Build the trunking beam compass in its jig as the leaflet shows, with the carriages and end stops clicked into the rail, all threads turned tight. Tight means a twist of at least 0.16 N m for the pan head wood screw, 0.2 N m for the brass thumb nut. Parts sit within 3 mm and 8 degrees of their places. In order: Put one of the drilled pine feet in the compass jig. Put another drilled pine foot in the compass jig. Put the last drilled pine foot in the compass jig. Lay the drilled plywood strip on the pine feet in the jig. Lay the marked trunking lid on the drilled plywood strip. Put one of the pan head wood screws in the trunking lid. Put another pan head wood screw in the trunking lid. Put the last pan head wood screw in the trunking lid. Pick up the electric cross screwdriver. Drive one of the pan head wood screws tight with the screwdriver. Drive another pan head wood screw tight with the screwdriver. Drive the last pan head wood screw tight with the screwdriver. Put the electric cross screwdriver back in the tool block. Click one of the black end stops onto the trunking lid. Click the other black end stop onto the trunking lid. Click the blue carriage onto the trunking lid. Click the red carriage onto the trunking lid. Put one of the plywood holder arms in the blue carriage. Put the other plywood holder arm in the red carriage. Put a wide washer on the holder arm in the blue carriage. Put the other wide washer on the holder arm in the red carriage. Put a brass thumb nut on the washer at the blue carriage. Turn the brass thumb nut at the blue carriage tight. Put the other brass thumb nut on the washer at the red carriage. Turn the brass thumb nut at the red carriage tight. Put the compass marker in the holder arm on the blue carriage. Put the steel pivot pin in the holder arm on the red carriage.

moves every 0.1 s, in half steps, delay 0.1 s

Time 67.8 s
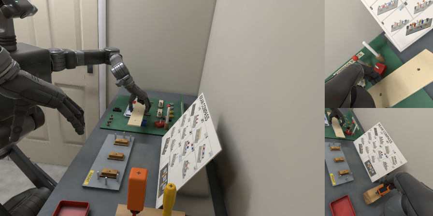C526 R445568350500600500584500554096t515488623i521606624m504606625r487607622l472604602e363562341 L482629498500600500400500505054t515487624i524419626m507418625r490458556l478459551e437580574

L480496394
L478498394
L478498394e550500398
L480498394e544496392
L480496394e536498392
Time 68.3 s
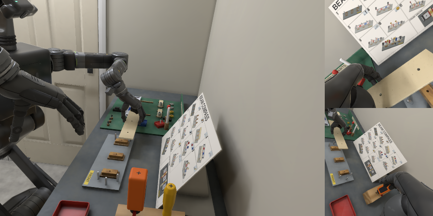C526 R445568350500600500584500554096t515488623i521606624m504606625r487607622l472604602e363562341 L477629474500600500400500505054t515487624i524419626m507418625r490458556l478459551e449581555

L480498394e528502390
L480496396e518500392
L480498398e510502390
L480498402e504502396
L480506410e498506404
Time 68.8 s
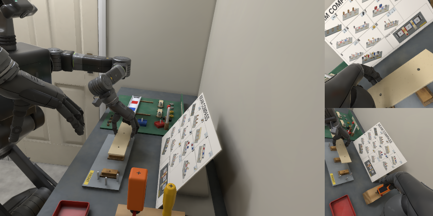C526 R445568350500600500584500554096t515488623i521606624m504606625r487607622l472604602e363562341 L472629446500600500400500505054t515487624i524419626m507418625r490458556l478459551e455580527

L484514426e494508420
L490520450
L496528478
L498524496
hold
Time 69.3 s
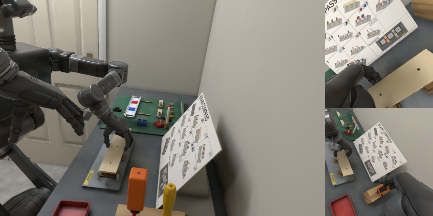C526 R445568350500600500584500554096t515488623i521606624m504606625r487607622l472604602e363562341 L469633429500600500400500505054t515487624i524419626m507418625r490458556l478459551e454583510

hold
hold
hold
hold
hold
hold
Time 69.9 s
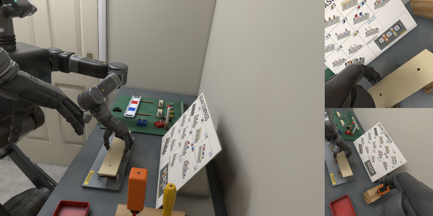C526 R445568350500600500584500554096t515488623i521606624m504606625r487607622l472604602e363562341 L469635429500600500400500505054t515487624i524419626m507418625r490458556l478459551e454584510

hold
hold
L500498506
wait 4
L496500502
L494502502
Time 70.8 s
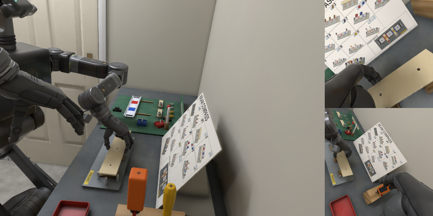C526 R445568350500600500584500554096t515488623i521606624m504606625r487607622l472604602e363562341 L469635430500600500400500505054t515487624i524419626m507418625r490458556l478459551e454584510

L494506502
L496506502
L498508502
L498508502
L498508504
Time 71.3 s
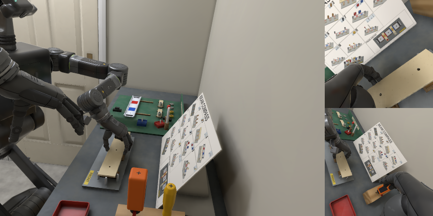C526 R445568350500600500584500554096t515488623i521606624m504606625r487607622l472604602e363562341 L468637430500600500400500505054t515487624i524419626m507418625r490458556l478459551e454585510

L498506504
L500506502
L500508502
L498508502
L498506502
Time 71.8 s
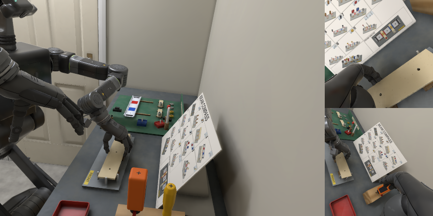C526 R445568350500600500584500554096t515488623i521606624m504606625r487607622l472604602e363562341 L468640430500600500400500505054t515487624i524419626m507418625r490458556l478459551e454586510

L498502502
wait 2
L500500504t502483498i499508500m500509499
L500502504t500501500i500501500m500501500
Li500499500m500499500
L498502502t500501500i500498500m500498500
Lt500501500i500498500m500498500
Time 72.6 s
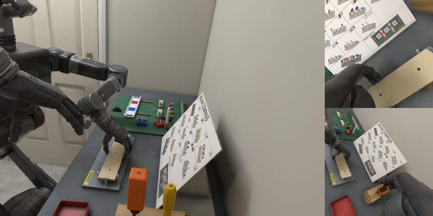C526 R445568350500600500584500554096t515488623i521606624m504606625r487607622l472604602e363562341 L468641430500600500400500505058t515490624i524417626m507417626r490458556l478459551e453587510

L498498502t500502500i500497500m500497500
Lt500509500i500492500m500492500r500500503l500500502
L498494502t500507500i500493500m500493500r500501504l500501503
Li500497500m500496500r500503505l501502506
L500490502t500501500r500501506l500501504
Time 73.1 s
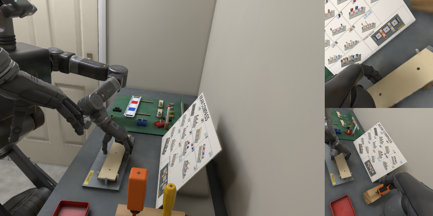C526 R445568350500600500584500554096t515488623i521606624m504606625r487607622l472604602e363562341 L468641430500600500400500505073t515497625i524409626m507409626r490459560l478460554e453587510

L500476506t500499500l500500502
L502460514r500499503l500500502
L506456546r500500502e508472540
L512464580e508474574
L518478604l500500502e504486598
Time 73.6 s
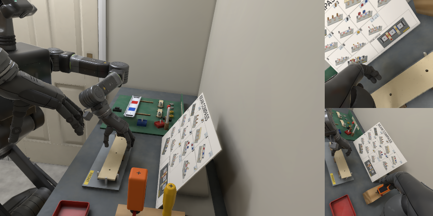C526 R445568350500600500584500554096t515488623i521606624m504606625r487607622l472604602e363562341 L470633438500600500400500505072t515497625i524410626m507409626r490460565l478460558e455583519

L520488610e496494608
L518496614e488496610
L518494610
L518494612
L518494610
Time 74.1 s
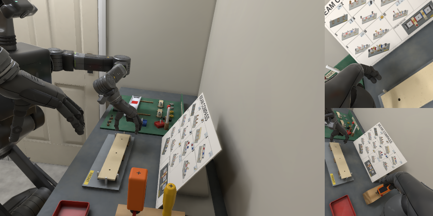C526 R445568350500600500584500554096t515488623i521606624m504606625r487607622l472604602e363562341 L475631463500600499400500505072t515497625i524410626m507409626r490460566l478460560e453581542

L518496614e456494606
L516496614e448490602
L508496614
L502496614
L494498614
